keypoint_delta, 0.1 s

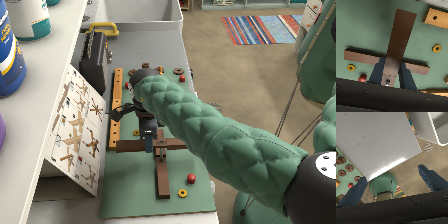R -5 499 1390, 0 100 0, 24 0 97, 110. L -50 672 631, 0 100 1, -8 -1 100, 29. Camera 769, 0 66 75, 100 -1 0

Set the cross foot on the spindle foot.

R500500500500499500500500500 L500525500502499472497499530
